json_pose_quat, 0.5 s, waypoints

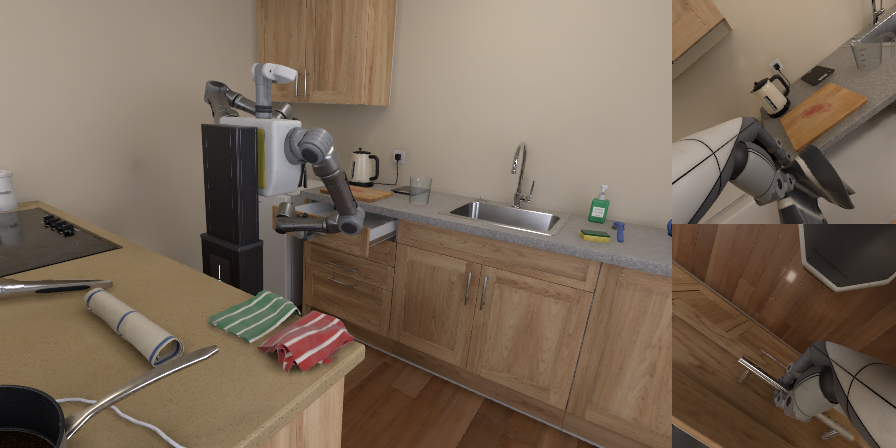R 442 57 798, 99 0 -10, -10 0 -99, 0, tips 18 49 132, 24 58 136, 6 51 133, -12 55 131. L 554 268 1163, 0 0 -100, -100 0 0, 0, tips 17 -42 133, 25 -57 135, 6 -57 135, -11 -52 132. Base. Camera -1025 -1183 1400, 77 58 -28, 61 -79 4
{"right": {"position": [0.442, 0.057, 0.798], "rotation": [0.473, -0.526, 0.524, -0.474], "gripper": 0.000, "thumb": [0.018, 0.049, 0.132], "index": [0.024, 0.058, 0.136], "middle": [0.006, 0.051, 0.133], "ring": [-0.012, 0.055, 0.131]}, "left": {"position": [0.554, 0.268, 1.163], "rotation": [0.002, 0.706, -0.708, 0.001], "gripper": 0.000, "thumb": [0.017, -0.042, 0.133], "index": [0.025, -0.057, 0.135], "middle": [0.006, -0.057, 0.135], "ring": [-0.011, -0.052, 0.132]}, "base": [0.000, 0.000, 0.000]}

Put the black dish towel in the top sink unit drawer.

{"right": {"position": [0.417, 0.059, 0.797], "rotation": [0.474, -0.527, 0.523, -0.472], "thumb": [0.021, 0.077, 0.117], "index": [0.021, 0.038, 0.126], "middle": [0.005, 0.046, 0.130], "ring": [-0.012, 0.053, 0.131]}, "left": {"rotation": [0.003, 0.705, -0.709, -0.001], "thumb": [0.018, -0.052, 0.129], "index": [0.023, -0.051, 0.133], "middle": [0.006, -0.054, 0.133], "ring": [-0.011, -0.053, 0.132]}}
